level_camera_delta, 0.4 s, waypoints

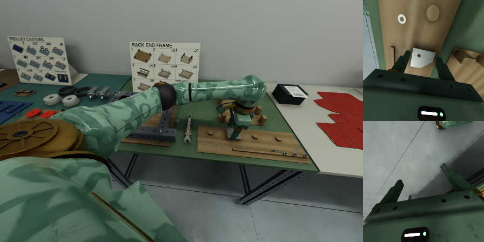R 487 241 -225, 1 100 0, -74 1 67, 110. L 225 416 346, 0 100 1, 11 -1 99, 66. Base. Head 42 46. Camera 448, 0 72 70, 100 0 0

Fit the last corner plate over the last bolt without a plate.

R500500500500500501500 L500510500500500500500 B500500500 E499500
